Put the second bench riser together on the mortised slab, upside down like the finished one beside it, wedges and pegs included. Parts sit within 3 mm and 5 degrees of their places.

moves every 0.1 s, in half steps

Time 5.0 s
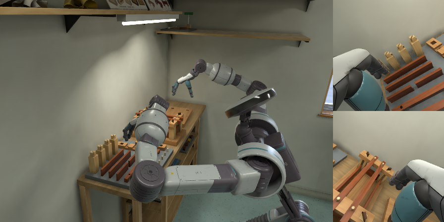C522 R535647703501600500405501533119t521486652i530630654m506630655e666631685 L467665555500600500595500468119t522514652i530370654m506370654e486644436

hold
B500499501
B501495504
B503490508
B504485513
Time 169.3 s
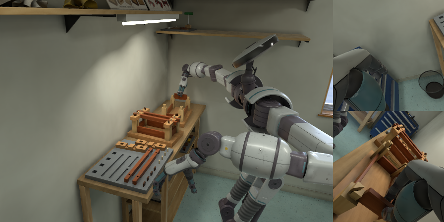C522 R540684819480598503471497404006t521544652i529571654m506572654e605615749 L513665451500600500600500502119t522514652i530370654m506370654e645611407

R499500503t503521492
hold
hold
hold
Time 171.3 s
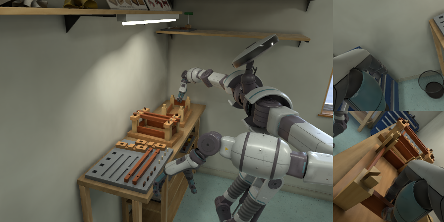C522 R539699819480598501472495404006t521544652i529570655m506572654e591625746 L513665451500600500600500502119t522514652i530370654m506370654e646611407

R495498485 B497492500
R493500481 B496489500
R491500477 B495487500
R490500474 B495486500
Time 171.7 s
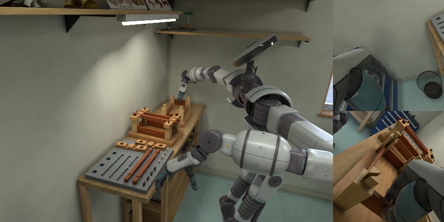C522 R540699819480598501472495404006t521544652i529571655m506572654e604618753 L515665456500600500600500502119t522514652i530370654m506370654e647611411

R490500474 B495486500
R490498474 B495486500
R491498476 B495487500
R492500479 B496489500
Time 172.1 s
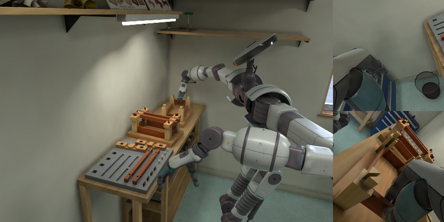C522 R540699820480598501472495404006t521544652i529571655m506572654e614616760 L517665462500600500600500502119t522514652i530370654m506370654e649611417

R494500483 B497491499
R494500487 B498494499
hold
R499498498
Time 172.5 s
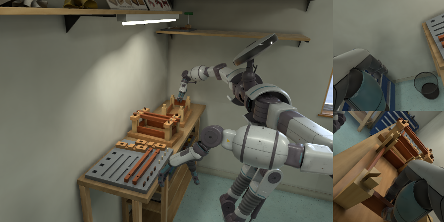C522 R540699820480598500471495404006t521544652i529571655m506572654e617615763 L518665464500600500600500502119t522514652i530370654m506370654e650611420

hold
hold
Rt503521493i500483493
hold
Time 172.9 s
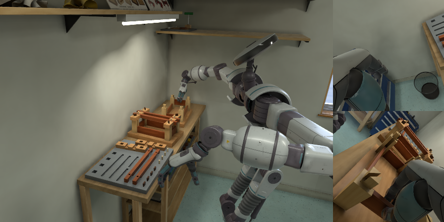C522 R540699820480598501471495404006t521544652i529570655m506572654e617615763 L518665464500600500600500502119t522514652i530370654m506370654e649611420

hold
hold
R500502500t503520493i500484494
R499516498501498497500t501510497i500492497m500497498
R501530497501496497500t499500500i499500500m500501500
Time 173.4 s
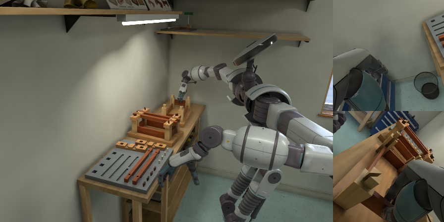C522 R540700820480598501472495404007t521544653i529571655m506571654e617615763 L518665464500600500600500502119t522514652i530370654m506370654e649611420

R499544498501498497500t500499500i500501500
R500550500
R500540500t500499500i500500499m500501500
R500522500t500499500i500501500m500502500
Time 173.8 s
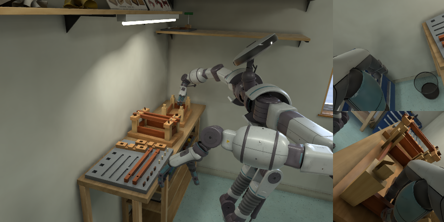C522 R540709819481598501473495404011t521542653i529573655m506573654e612617762 L517665464500600500600500502119t522514652i530370654m506370654e650611420

R500504500t500495500i500505500m500506500
R500496500t500494500i500508500
Rt501496500i501506500
Ri501502500
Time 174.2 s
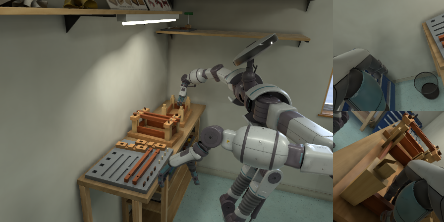C522 R540709819481598501473496404022t521537653i529580655m505579654e612618762 L518665464500600500600500502119t522514652i530370654m506370654e650611420

hold
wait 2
R502500499
R504500498
hold
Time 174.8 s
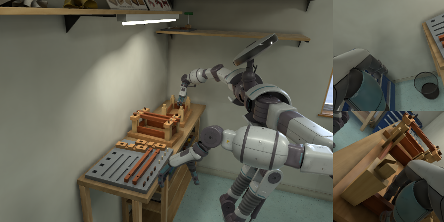C522 R540709819481598501473496404022t521537653i530579655m505579654e613617762 L518665464500600500600500502119t522514652i530370654m506370654e649611420

R502498499
hold
hold
R505470496t500498500i500502500m500502500
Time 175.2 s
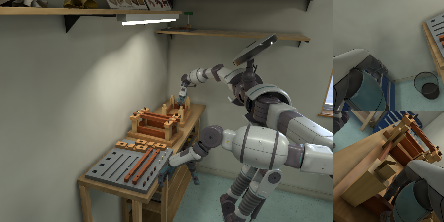C522 R541709819481598501473496404022t521537653i530579655m505579654e613617762 L518665464500600500600500502119t522514652i530370654m506370654e649611420

R505440487t500494500i500506500m500506500
R490426460500500500500t500491500i500509500m500509500
R471436430499500498500t500489500i500510500m500511500
R455444411498500496500t500489500i500511500m500511500
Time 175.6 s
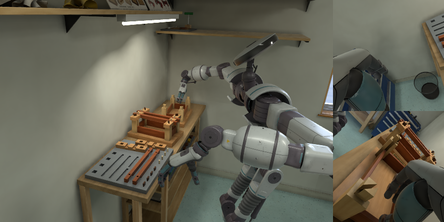C522 R539697811482598501473496404040t521528653i530588655m505588654e625613763 L518665464500600500600500502119t522514652i530370654m506370654e649611420

R449448407t500491500i500509500m500509500
R446452406
R450452409497500499500e520498499
R453452407496500497500e511500499
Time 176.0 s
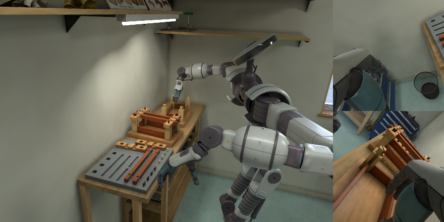C522 R528686792484599502472497404057t521520653i530597655m505597654e632611763 L517665464500600500600500502119t522514652i530370654m506370654e649611420

R452452405e503500501
R449456403498500496500e500502500
R446464402
R445478400
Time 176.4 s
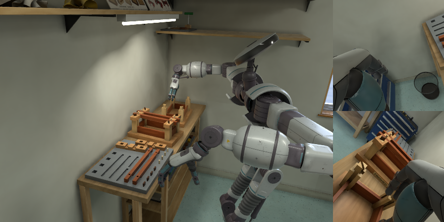C522 R518677772486599502472498404057t521519653i530597655m505597654e632611763 L518665464500600500600500502119t522514652i530370654m506370654e650610420

R447488399498500496500
R446492397
R446496397499500498500
R447498399499500498500
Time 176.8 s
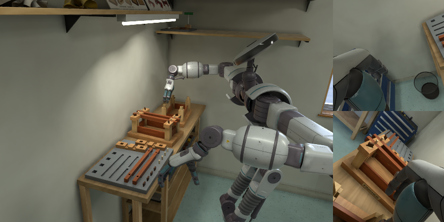C522 R507675751489599502472499404057t521519653i530597655m505597654e626611763 L518665464500600500600500502119t522514652i530370654m506370654e649611420

R446498397
R446500397498500496500
R443498396
R443498396499500498500
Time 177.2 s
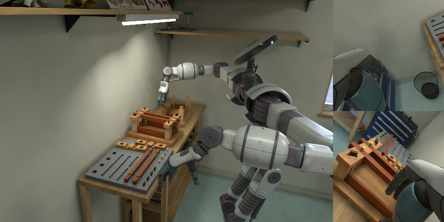C522 R496675730491600502472499404057t521519653i530597655m505597654e614612763 L518665464500600500600500502119t522514652i530370654m506370654e649611420

R446500397499500498500
R448500396
R448500396497500499500
R446502397499500498500
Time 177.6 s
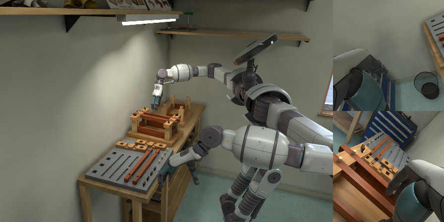C522 R486675708493600502471500404057t521519653i530597655m505597654e600613760 L518665464500600500600500502119t522514652i530370654m506370654e649611420

R446502397498500496500e422502480
R446502397e418500477
R447504399499502498500e421500474
R451516402499500498500e422506471
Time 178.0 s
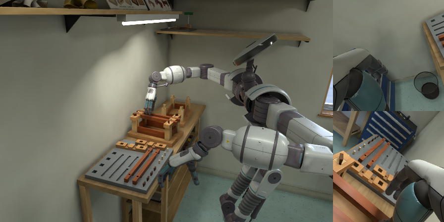C522 R475676687496600502471500404057t521519653i530597655m505597654e583614756 L518666464501600500600499502119t522514652i530370654m506370654e649611420

R453518407497500499500
R459538415499500498500
R457542421
R460546426499500498500
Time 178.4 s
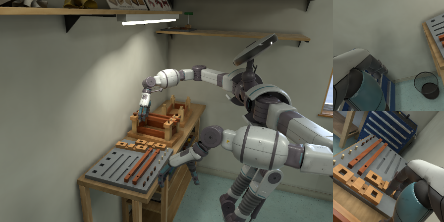C522 R467681671497600501471500404057t521519653i530597655m505597654e568616749 L518665464500600500600500502119t522514652i530370654m506370654e649611420

R464552429e440516462
R464552431e442514462
R465552428500500500500e442516459
R466556430e442524457
